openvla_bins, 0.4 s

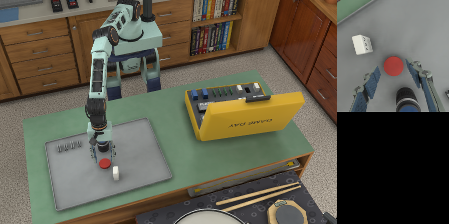R -281 199 1647, -1 79 61, -100 4 -7, 63. Base. Camera 2294, 2 -67 -74

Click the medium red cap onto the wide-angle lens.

128 139 141 126 128 128 117 128 128 128
